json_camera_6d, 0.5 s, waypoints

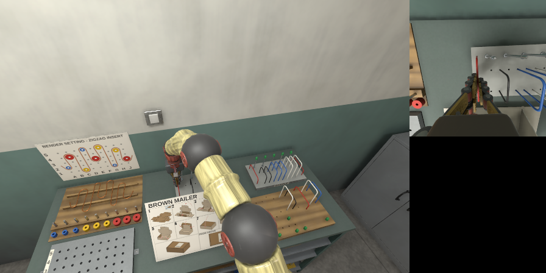R -157 259 1114, 0 75 67, 97 -16 19, 3. Base. Camera 1897, 0 -74 -67
{"arm": {"position": [-0.157, 0.259, 1.114], "rotation": [-0.249, -0.645, 0.723, 0.968, -0.165, 0.187], "gripper": 0.003}, "base": [0.000, 0.000, 0.000]}

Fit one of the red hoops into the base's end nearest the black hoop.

{"arm": {"position": [-0.157, 0.265, 1.119], "rotation": [-0.254, -0.648, 0.718, 0.967, -0.167, 0.192], "gripper": 0.000}, "base": [0.000, 0.000, 0.001]}
